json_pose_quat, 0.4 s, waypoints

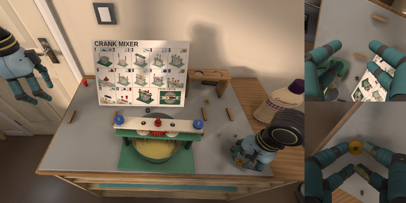R 303 -322 907, 0 0 -100, 72 69 0, 15, tips 18 -15 130, 19 16 131, -19 7 128, -19 -6 128. L 418 323 1124, 0 0 -100, 94 34 0, 38, tips 19 27 131, 19 -27 131, -19 -27 131, -19 27 131. Base. Head 0 50. Camera 130 0 1427, 64 0 -77, 0 -100 0
{"right": {"position": [0.303, -0.322, 0.907], "rotation": [0.001, 0.392, 0.920, -0.001], "gripper": 0.015, "thumb": [0.018, -0.015, 0.130], "index": [0.019, 0.016, 0.131], "middle": [-0.019, 0.007, 0.128], "ring": [-0.019, -0.006, 0.128]}, "left": {"position": [0.418, 0.323, 1.124], "rotation": [0.001, 0.574, 0.819, -0.001], "gripper": 0.038, "thumb": [0.019, 0.027, 0.131], "index": [0.019, -0.027, 0.131], "middle": [-0.019, -0.027, 0.131], "ring": [-0.019, 0.027, 0.131]}, "base": [0.000, 0.000, 0.000], "head": [0.002, 0.873]}

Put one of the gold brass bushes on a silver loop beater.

{"right": {"position": [0.320, -0.263, 1.062], "rotation": [0.000, 0.392, 0.920, 0.003], "gripper": 0.000, "thumb": [0.018, -0.005, 0.127], "index": [0.019, 0.002, 0.125], "middle": [-0.019, 0.002, 0.126], "ring": [-0.019, -0.001, 0.126]}, "left": {"gripper": 0.037}}
